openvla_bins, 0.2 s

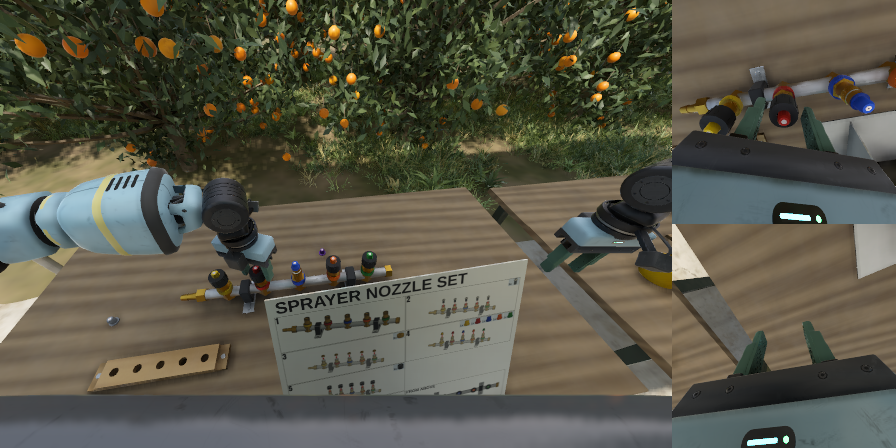R 479 87 473, 0 69 72, -100 0 1, 51. L -184 113 525, 0 69 72, 96 19 -18, 50. Base. Camera 568, 0 -69 -72

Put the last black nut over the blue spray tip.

128 128 128 128 128 128 117 128 118 116 128 108 107 116 128 128 128
